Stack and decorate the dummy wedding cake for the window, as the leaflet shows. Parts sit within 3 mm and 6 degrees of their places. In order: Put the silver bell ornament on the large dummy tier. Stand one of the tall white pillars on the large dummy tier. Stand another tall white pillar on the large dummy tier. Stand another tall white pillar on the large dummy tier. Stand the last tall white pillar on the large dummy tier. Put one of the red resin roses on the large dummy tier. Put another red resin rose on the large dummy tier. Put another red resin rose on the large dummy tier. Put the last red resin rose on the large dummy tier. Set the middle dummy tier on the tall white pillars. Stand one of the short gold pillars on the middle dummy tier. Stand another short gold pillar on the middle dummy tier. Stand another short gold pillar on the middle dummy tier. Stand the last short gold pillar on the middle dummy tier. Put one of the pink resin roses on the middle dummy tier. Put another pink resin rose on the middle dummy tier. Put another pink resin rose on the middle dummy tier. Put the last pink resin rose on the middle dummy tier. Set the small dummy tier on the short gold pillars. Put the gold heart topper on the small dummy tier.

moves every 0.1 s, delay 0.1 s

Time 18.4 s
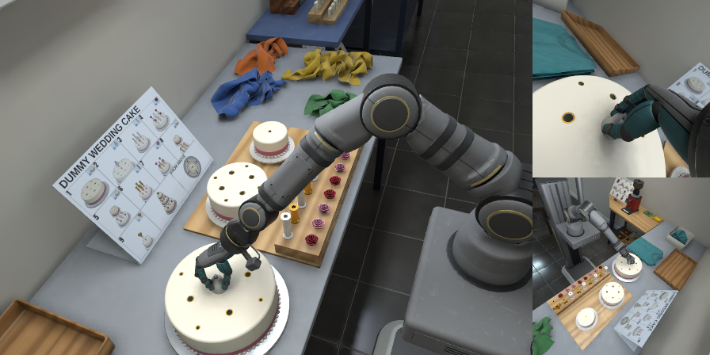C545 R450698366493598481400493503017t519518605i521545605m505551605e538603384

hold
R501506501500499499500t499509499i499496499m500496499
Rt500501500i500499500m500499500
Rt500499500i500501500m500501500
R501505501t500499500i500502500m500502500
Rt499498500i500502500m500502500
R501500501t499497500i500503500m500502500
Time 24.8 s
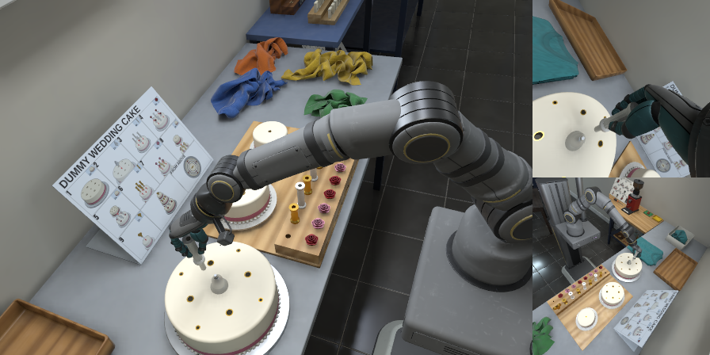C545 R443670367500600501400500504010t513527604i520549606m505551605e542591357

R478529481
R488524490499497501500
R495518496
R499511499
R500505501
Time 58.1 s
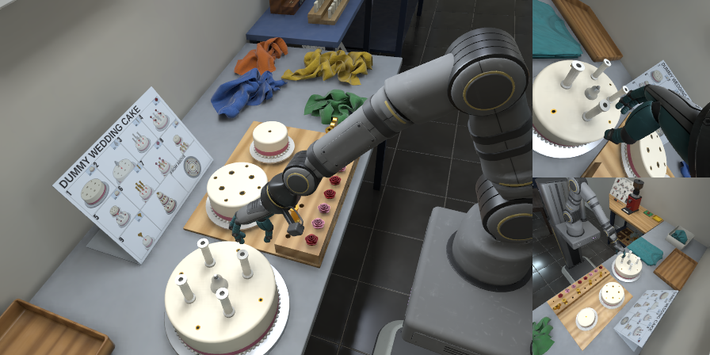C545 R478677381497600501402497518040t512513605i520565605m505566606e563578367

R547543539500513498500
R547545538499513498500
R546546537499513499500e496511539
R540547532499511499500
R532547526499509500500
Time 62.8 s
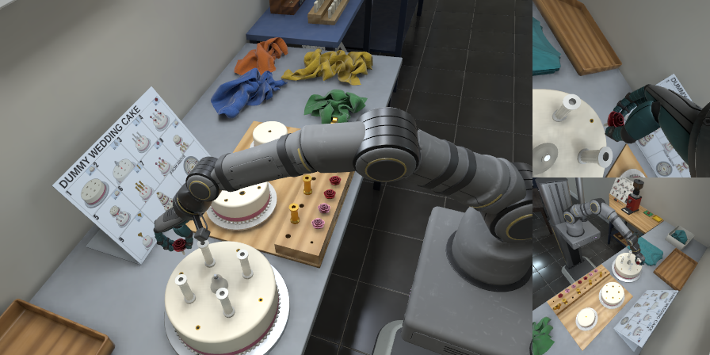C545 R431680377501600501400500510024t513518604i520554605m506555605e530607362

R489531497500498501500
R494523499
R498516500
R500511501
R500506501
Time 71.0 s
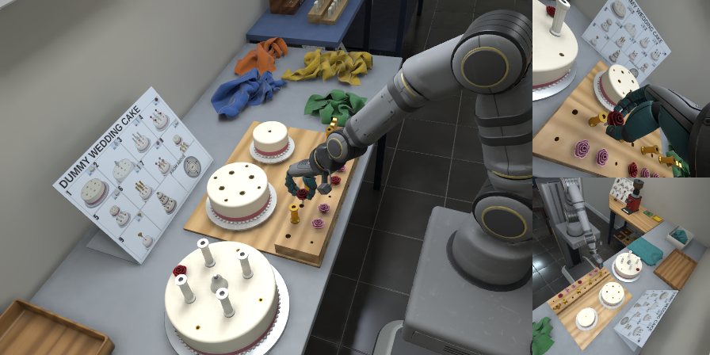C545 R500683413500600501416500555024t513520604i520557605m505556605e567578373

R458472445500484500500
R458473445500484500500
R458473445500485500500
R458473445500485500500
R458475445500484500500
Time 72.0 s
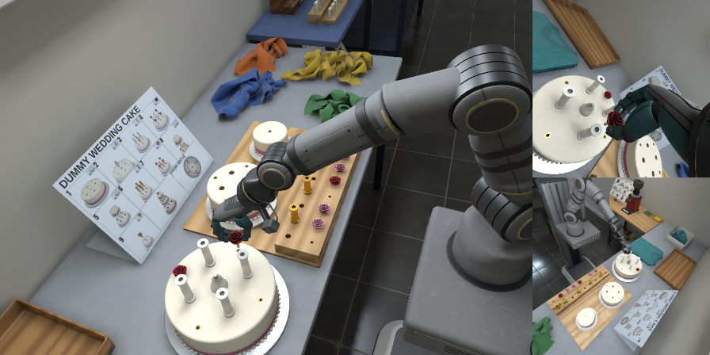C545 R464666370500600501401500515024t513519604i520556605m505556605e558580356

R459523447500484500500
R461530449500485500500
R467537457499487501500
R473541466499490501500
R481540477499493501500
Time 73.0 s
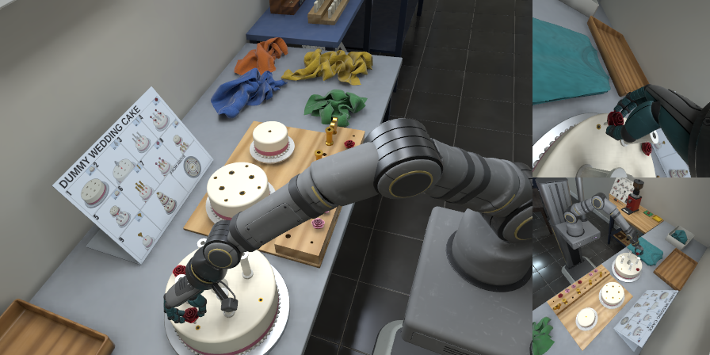C545 R442689343500600500401500487024t513520604i520557605m505556606e534601351

R501505502
R501503501
hold
hold
hold
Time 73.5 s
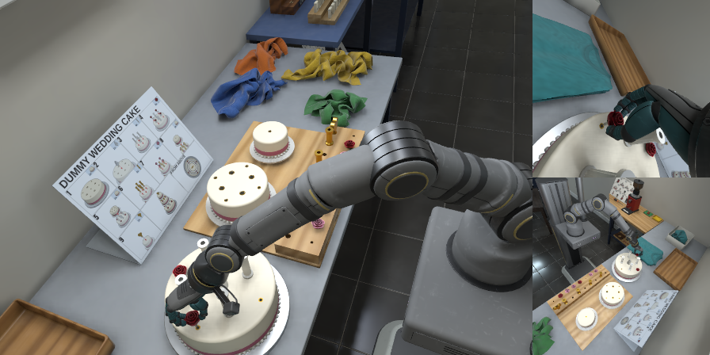C545 R442691343499600501401499486024t513520604i520557605m505556606e534602351

R500502501501500500500
R501504501502500501500
R501505501
R501507501
R500511501501500500500
R500515501
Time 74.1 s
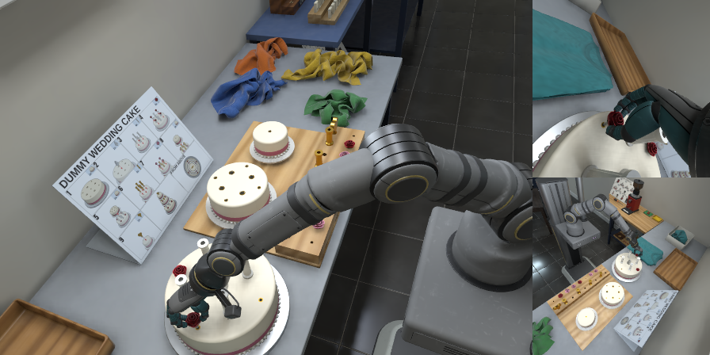C545 R442693343499600503401499486024t513520604i520557605m505556606e533603350

R500517501t499514497i500494499m500493497
R501516501
R500511501
hold
hold
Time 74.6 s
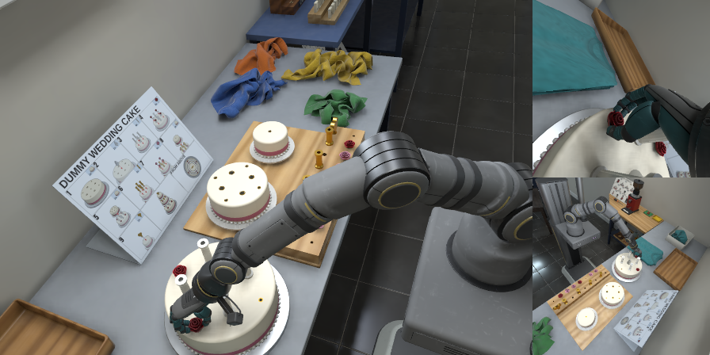C545 R442699343499600503401499486024t512520604i521556605m505556605e531606351

hold
Rt501510498i499496499m500494498
Rt500504500i500499500m500498500
R500499501t500499500i500501500m500501500
Rt500499500i500501500m500501500
Rt500499500i500502500m500502500
R501496501t500498500i500503500m500503500
R501483501500499500500t500495500i500506500m500507500
R501467501t500499500i500502500m500502500
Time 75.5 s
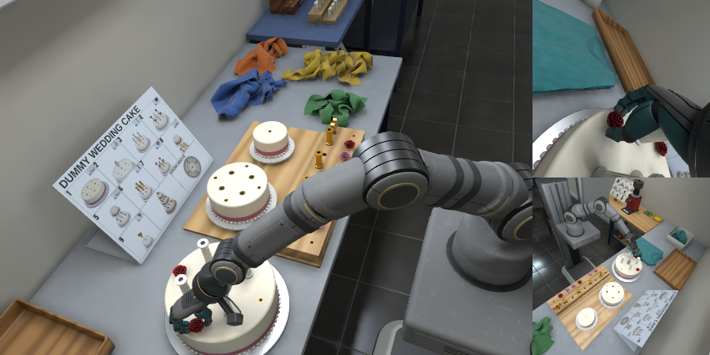C545 R442698343499600503401499486030t512516605i521559605m505560606e531606351

R505450507500501500500t501496500i500505500m500505500
R510439514500504500500t501498500
R518440525499507500500i499504500
R526448535499510500500
R534465546499513500500
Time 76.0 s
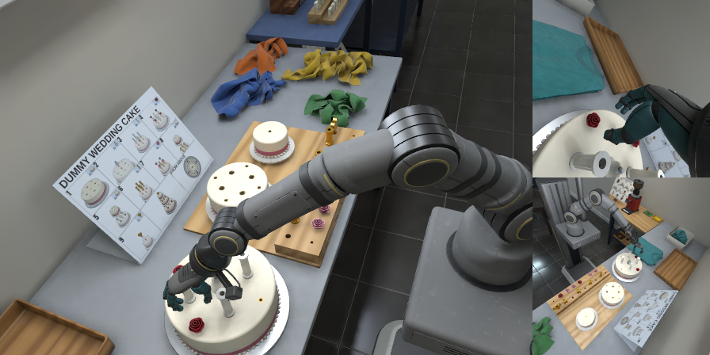C545 R445678348498600503400499490040t512513605i520565605m505566606e539595350

R540480554500515500500
R543492559500517500500
R544499561500517500500
R544504561499518499500
R544509561499517499500
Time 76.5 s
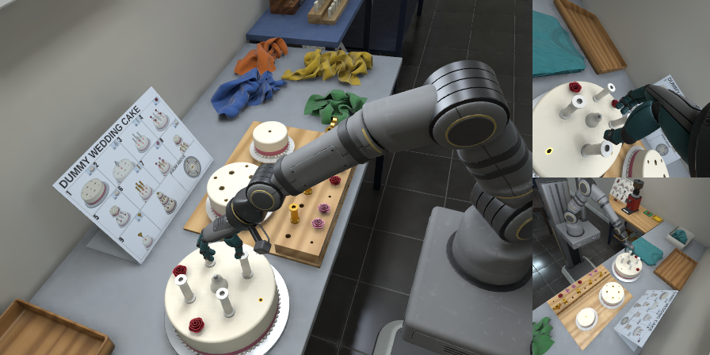C545 R464672371498600503401498514040t512513605i520566605m505566606e555582356

R544512561499517499500
R543515561500517500500
R543516560500517500500
R543517560500517500500
R543517560500517499500
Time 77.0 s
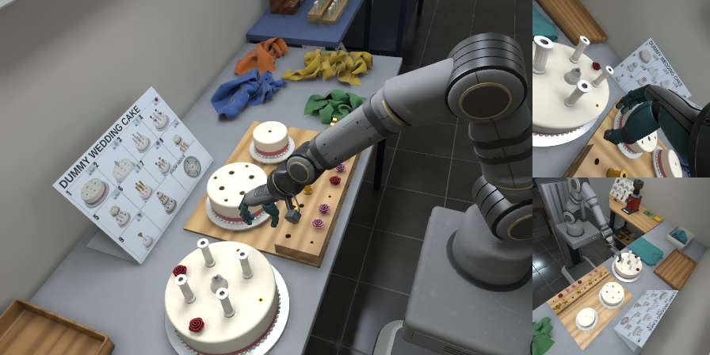C545 R480677392499600502406498535040t512513605i520566605m505566606e560579362

R543517560500517500500
R543517560500517500500
R544517560499517500500
R544517561499517500500
R544517561499517500500
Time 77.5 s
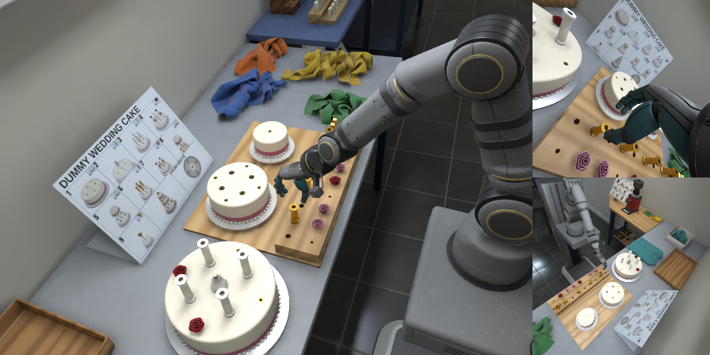C545 R498684415499600501417499555040t512513605i520566605m505566606e565578373

R544517561500517500500
R543519559500517500500
R542524558500517500500e509514538
R539531554499516500500
R534538547500513500500
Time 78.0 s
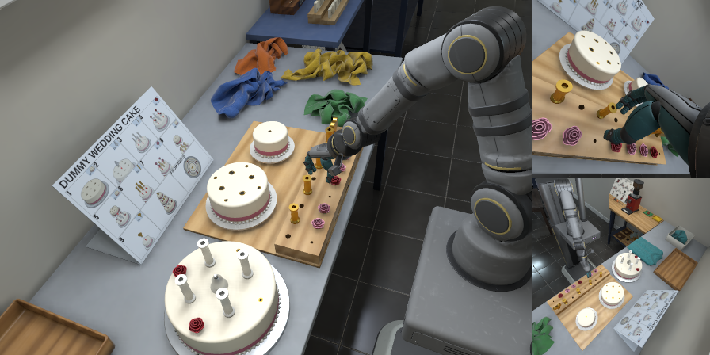C545 R516692438499600501432499573040t512513605i520566605m505566606e570582386

R527543537500510500500
R518542524500507500500
R510537513t500502500i500498500m500498500
R504527506t500506499m500497499
R501518502t500502500m500498500
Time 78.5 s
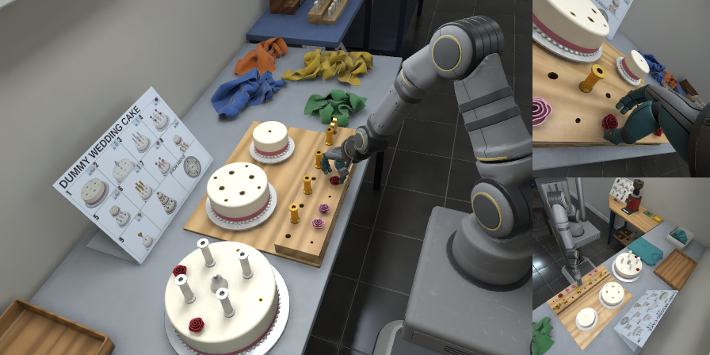C545 R525708449499600500441500581037t513515605i520565605m505564605e571593404

R500509501
hold
hold
hold
Rt500503500i500497500m500496500
Rt500505500i500495500m500494500
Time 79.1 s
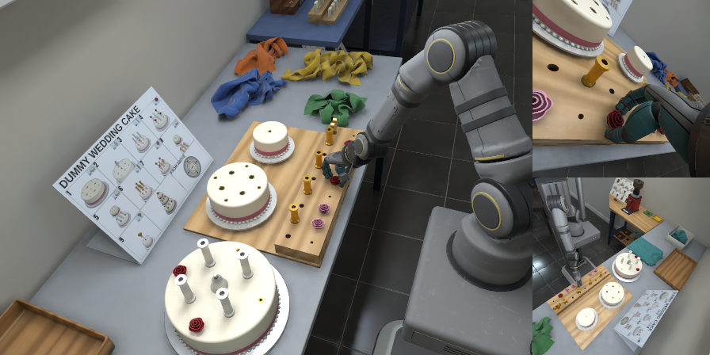C545 R525711450499600500441499581035t512515605i520564605m505563606e570595406

Rt500505500i500495500m500494500
Rt500505500i500495500m500494500
Rt500500499i500495500m500499500
Ri500494500
Rt500506499i500499500m500497499
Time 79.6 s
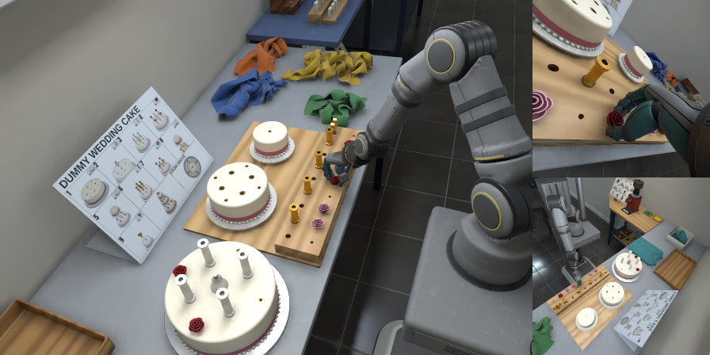C545 R525711450499600500441499581027t512518605i520557606m505558606e570595406

Rt501512498i500498499m500494498
R500497500t501514498i499497499m500494498
R500485500t501512498m500494498
R499471498t501511498i499495499
R494461490500497500500m500493498
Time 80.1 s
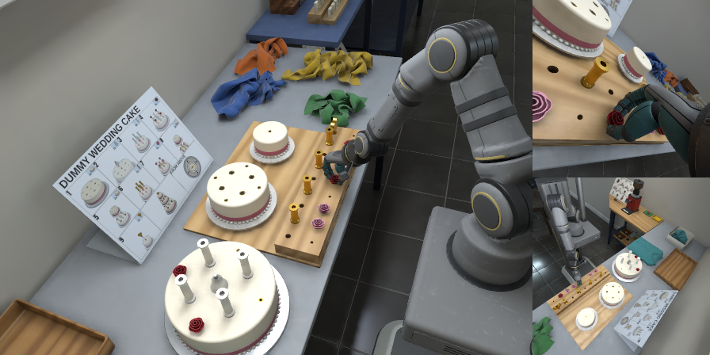C545 R525707450499600500441499581025t513520605i520557606m505557606e571592403

R489458478500493500500
R481463463500489500500
R476470451500485499500
R472476443500483499500
R470480440500482500500
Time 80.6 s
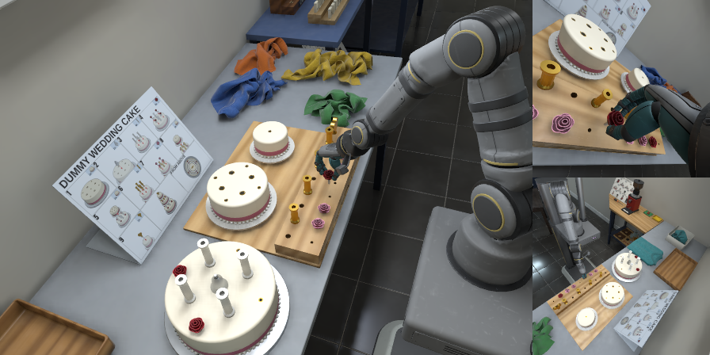C545 R519694438500600501432499573024t513520605i520557606m506557606e572584392

R469482438500481500500
R469484438499481500500t501512497i500495498
R469485437499481500500t501513497i500494498m500492497
R468486437500481500500
R469486437500481500500t501514497m499492497
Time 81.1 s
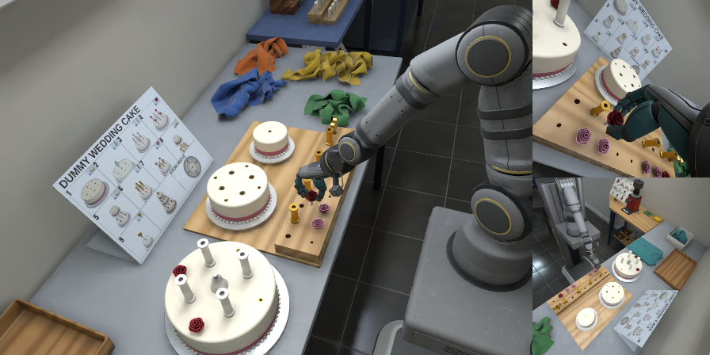C545 R506687414500600501415499553024t513520605i520557605m506557606e571579380

R468486437500481500500
R468486437499481500500
R468485437499481500500
R468486437499481500500t501510498i499496499m500494498
R468486437500480500500
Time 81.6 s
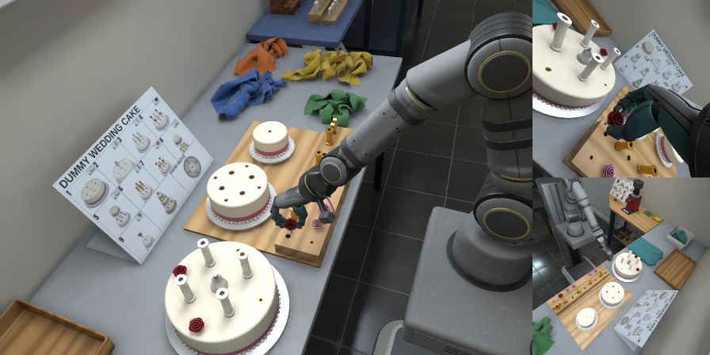C545 R492682389500600501404500529024t513520605i520557605m505557606e569577370

R468489437500480500500
R469495437500481500500
R472506443500483500500
R475517451500485500500
R481524463500489500500
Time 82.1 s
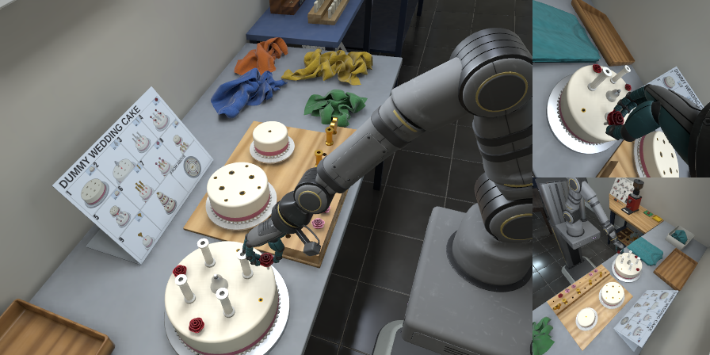C545 R478681363500600501400500502024t513520605i520557605m505557606e561579363

R487525474499492500500
R493521485t500512497i499495499m500493497
R497516494t500511498i499496499m500494498
R499512498
R500508500
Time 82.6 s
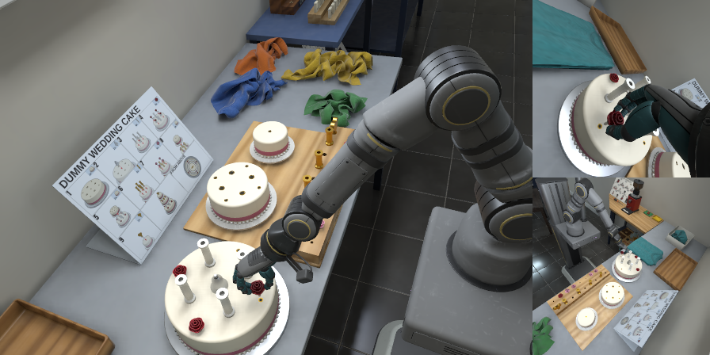C545 R475689357500600500400500495024t513520605i520557605m505557606e553583364

R500505501
R500503501
hold
hold
hold
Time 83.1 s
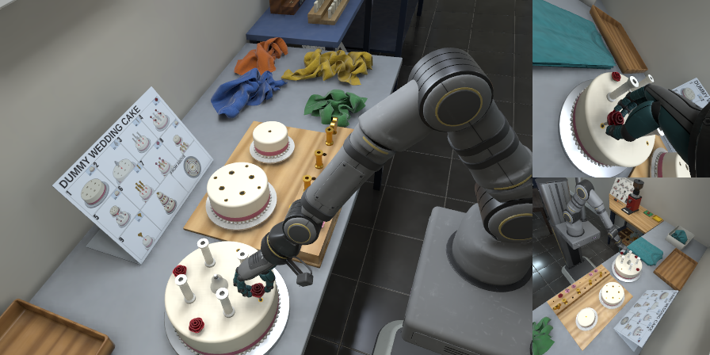C545 R474691357500600500400500495024t513520605i520557605m505557606e551584365

R500501501501500501500
R501503502502500501500
R501506502
R501508501
R500512501
R500515501
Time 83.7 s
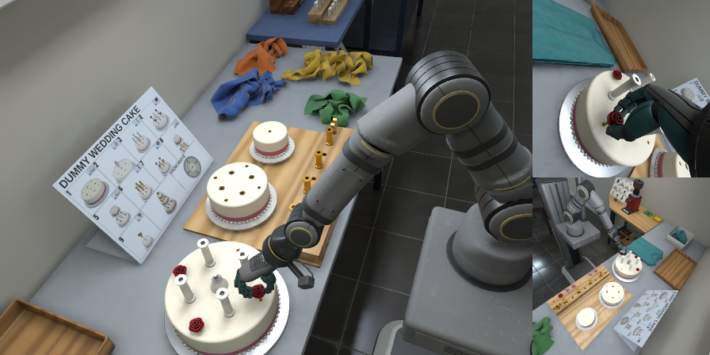C545 R475693357499600502400499495024t513520605i520557605m505557606e550585364

R500517501
R500516501
R500511500
hold
hold
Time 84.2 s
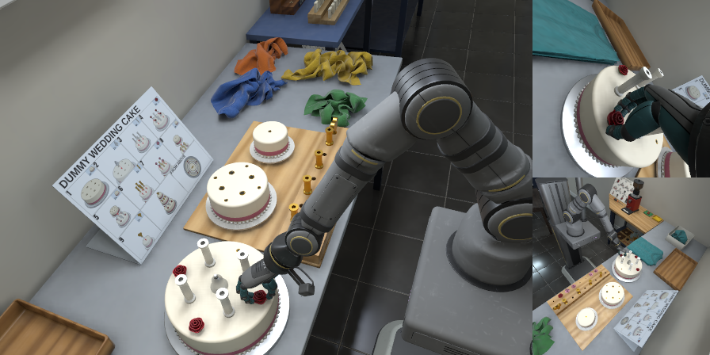C545 R475699357499600502400499495024t513520605i520557605m505557606e546588366

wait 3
R500500502
R500501502
hold
hold
R500500501500499500500t500509498i500497499m500495498
Rt500503500i500499500m500498500
Rt500499500i500501500m500501500
R500499501500500500500t500499500i500501500m500501500
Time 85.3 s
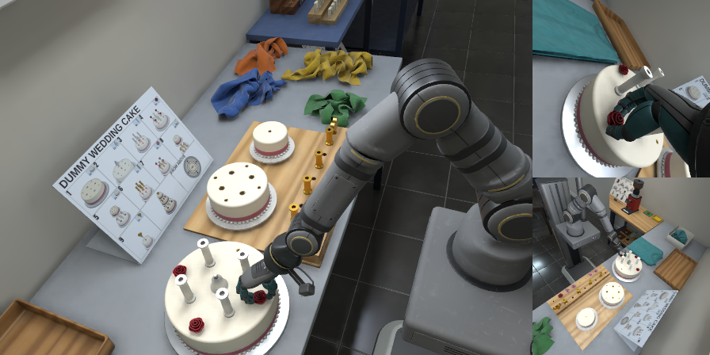C545 R475699357499600502400499494026t513519605i520558605m505558606e546588366

Rt500498500i500502500m500502500
R500496501t500498500i500503500m500503500
R500483501t500495500i500506500m500506500
R501467502t500499499i500502500m500502499
R506451513500503500500t500496499i500504500m500505499
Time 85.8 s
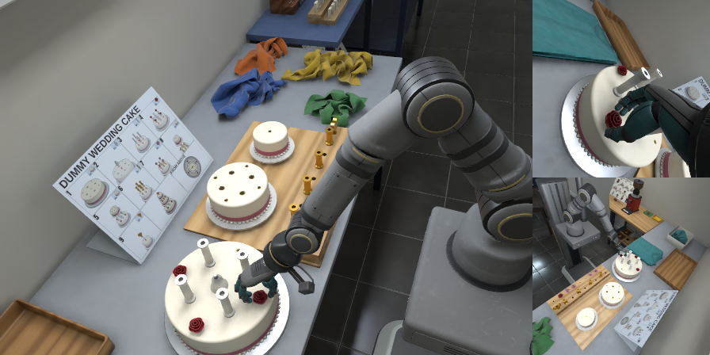C545 R475695357499600502400499494035t513515605i520563605m505563606e549586365

R512444525500507500500
R519449540499511500500t500498500m500503500
R524460551499514500500
R528479560499516500500i500501500
R530495565500518500500
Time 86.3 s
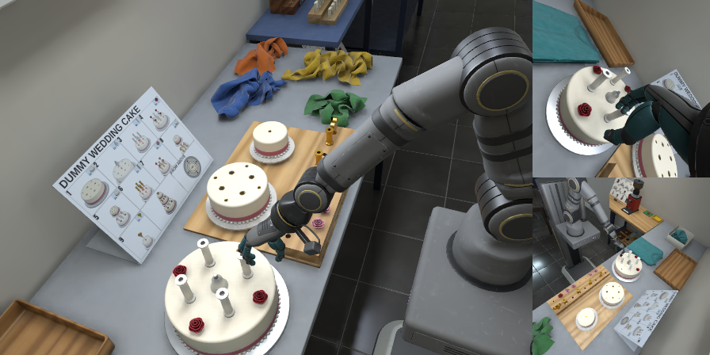C545 R481677369499600502400499506040t513513604i520565605m505566605e563578364

R531506568500518500500
R532511569500519500500
R532513570500519500500
R533514570500519499500
R533513570500519500500
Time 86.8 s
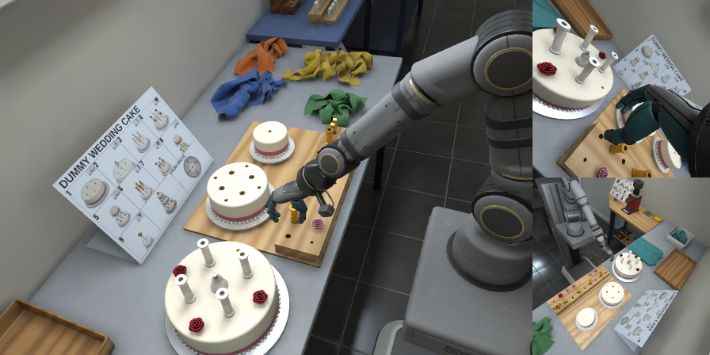C545 R495680398499600502406499533040t513513604i520566605m505566605e572577373

R533513570500519500500
R533513570500519500500
R532513570500519500500
R532513569500519500500e508510531
R532513569500519500500
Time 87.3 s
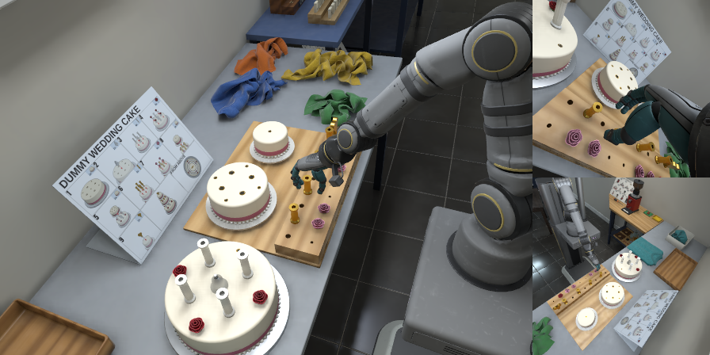C545 R509685425500600501417499556040t513513604i520566605m505566605e575579384

R533513569500519500500
R533513569500519500500
R533513569500519500500
R532514568500519500500
R532515568500519500500
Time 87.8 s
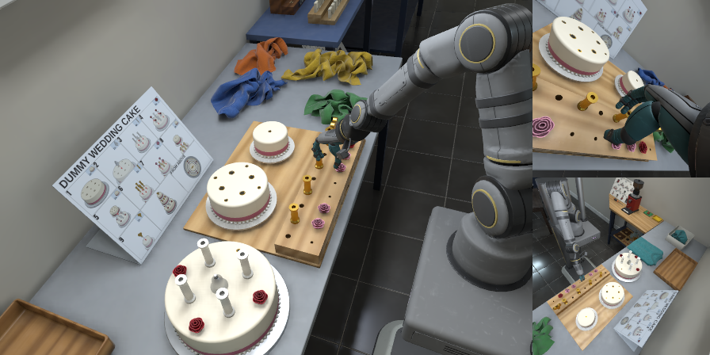C545 R521690450500600501433499574040t513513604i520566605m505566605e577584394

R532516568500519500500
R532518568500519500500
R530520565500518500500
R527525558501516500500
R522530548501513500500
